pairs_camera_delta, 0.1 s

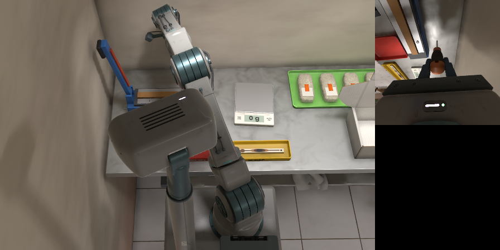R -10 -242 1686, 30 51 80, 1 -84 54, 32. Base. Camera 2315, -3 -54 -84

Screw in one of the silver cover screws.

position x=+0 y=+2 z=+4 rotation rx=+0.6 ry=-4.9 rz=+3.1 grip=-3
